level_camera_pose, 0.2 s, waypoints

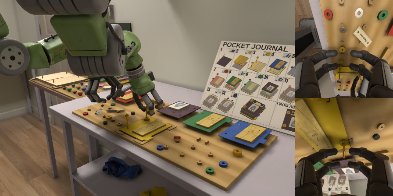R 8 333 819, 31 93 18, -49 0 87, 25, tips 18 -21 130, 18 19 131, -18 16 129, -18 -16 129. L -155 309 851, 16 97 -16, 71 0 71, 28, tips 18 22 131, 18 -22 131, -18 -22 131, -18 22 131. Base. Camera 1183, -1 33 94, 100 2 0
R502583455531593518451500587025t500500500i500500500m500500500r500500500 L461577463516597484571500571028t500500500i500500500m500500500r500500500 B500500500

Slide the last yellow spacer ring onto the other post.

R505575453530594516455500589051t500486505i500516504m500519505r500481505 L464579459516597484571500571028m500500501
